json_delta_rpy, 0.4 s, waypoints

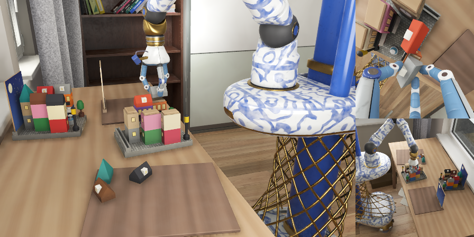R 405 -156 151, 0 1 -100, 10 -100 -1, 31, tips 0 -35 147, 15 10 147, -15 10 146. Base. Camera 617 835 447, -26 -89 -37, -96 28 -1

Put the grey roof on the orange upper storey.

{"arm": {"position": {"x": 2.0, "y": -0.2, "z": -3.4}, "rotation": {"roll": 0.5, "pitch": -0.2, "yaw": 0.0}, "grip": 0.12, "thumb": {"thumb_x": 0.0, "thumb_y": 13.6, "thumb_z": -3.6}, "index": {"index_x": -3.1, "index_y": -8.2, "index_z": -2.4}, "middle": {"middle_x": 2.5, "middle_y": -7.6, "middle_z": -2.4}}, "base": {"forward": 0.2, "left": 0.0, "turn_left": 0.0}}
